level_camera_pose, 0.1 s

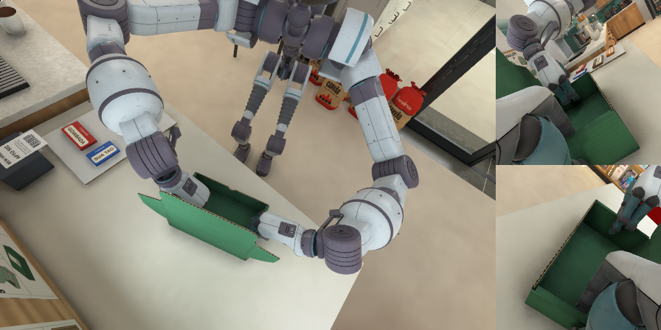R -75 703 274, -26 96 10, 89 27 -37, 0, tips 21 39 152, 26 63 149, 9 54 89. L 138 697 186, -30 95 8, 89 31 -33, 1, tips 21 -41 153, 25 -67 153, 8 -58 77. Base. Camera 740, 14 85 50, 99 -16 0
R481676318474596510589527463000t500500500i500500500m500500500 L534674296470595508589531467001t500500500i500500500m500500500 B500500500

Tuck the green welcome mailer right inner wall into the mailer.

R481678318476596510589526463000t504528490i503485494m500500496 L534680297470595510589531467000t501490497i500503499m500502502
